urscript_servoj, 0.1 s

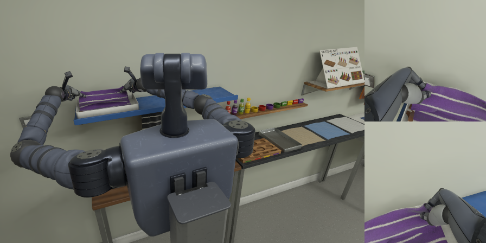R joints 87 10 -73 65 31 -50 110, 782 52 1407, 49 66 -57, 86 -47 19, 0, tips 14 41 125, 16 53 126, 6 45 62, -10 43 56, -22 42 51. L joints 76 42 -53 69 66 -41 62, 785 258 1408, 46 -68 -56, -88 -44 -18, 0, tips 15 -40 125, 16 -52 126, 7 -45 63, -10 -43 56, -22 -42 51. Torso joints 928. Base. Camera -455 174 1816, 83 -32 -45, -37 -93 -1
servoj([1.5205, 0.1827, -1.2788, 1.1369, 0.5467, -0.8747, 1.9162]) # right
rq_move(255) # right
set_thumb([0.014, 0.041, 0.125]) # right
set_index([0.016, 0.053, 0.126]) # right
set_middle([0.006, 0.045, 0.062]) # right
set_ring([-0.010, 0.043, 0.056]) # right
set_little([-0.022, 0.042, 0.051]) # right
servoj([1.3329, 0.7365, -0.9259, 1.2084, 1.1525, -0.7243, 1.0882]) # left
rq_move(255) # left
set_thumb([0.015, -0.040, 0.125]) # left
set_index([0.016, -0.052, 0.126]) # left
set_middle([0.007, -0.045, 0.063]) # left
set_ring([-0.010, -0.043, 0.056]) # left
set_little([-0.022, -0.042, 0.051]) # left
set_torso([0.928])
set_base([0.000, 0.000, 0.0000])

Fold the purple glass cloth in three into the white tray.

servoj([1.5188, 0.1858, -1.2787, 1.1414, 0.5483, -0.8759, 1.9132]) # right
rq_move(253) # right
set_thumb([0.016, 0.052, 0.121]) # right
set_index([0.018, 0.042, 0.122]) # right
set_ring([-0.011, 0.044, 0.055]) # right
set_little([-0.022, 0.042, 0.050]) # right
servoj([1.3336, 0.7369, -0.9269, 1.2103, 1.1522, -0.7269, 1.0865]) # left
set_thumb([0.015, -0.052, 0.122]) # left
set_index([0.018, -0.041, 0.122]) # left
set_ring([-0.010, -0.042, 0.056]) # left
set_base([0.000, 0.000, -0.0005])
